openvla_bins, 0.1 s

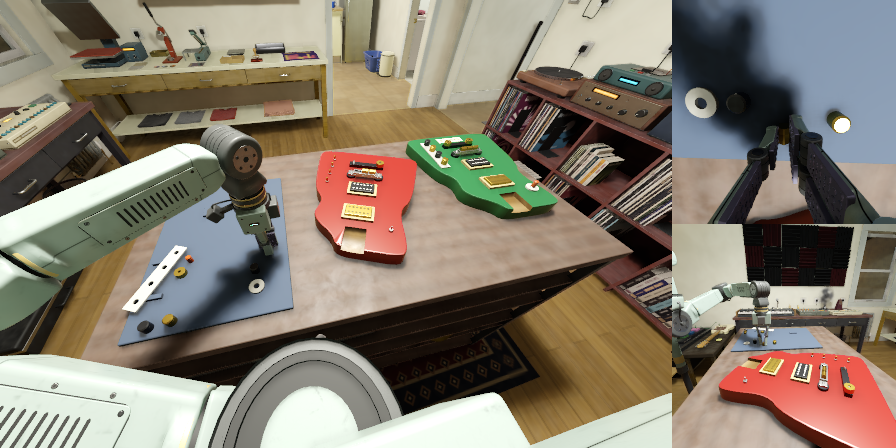R -163 51 535, 0 67 74, -25 -72 65, 11. Base. Head -14 48. Camera 466, 0 -67 -74

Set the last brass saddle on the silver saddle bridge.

128 127 127 128 128 128 0 128 128 128 128 128
